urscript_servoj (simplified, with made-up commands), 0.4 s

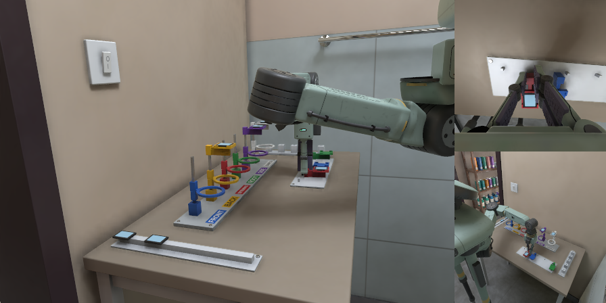R joints -42 104 79 133 73 89 -99, 533 -150 37, 0 0 -100, 13 -99 0, 13. Torso joints 610. Base. Camera 313 834 324, 42 -88 -22, -90 -42 -5
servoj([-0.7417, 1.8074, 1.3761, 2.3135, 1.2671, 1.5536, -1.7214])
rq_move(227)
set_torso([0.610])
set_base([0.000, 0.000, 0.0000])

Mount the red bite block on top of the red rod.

servoj([-0.7841, 1.8393, 1.2823, 2.2537, 1.1848, 1.6176, -1.6386])
rq_move(254)
set_base([0.000, 0.000, 0.0001])
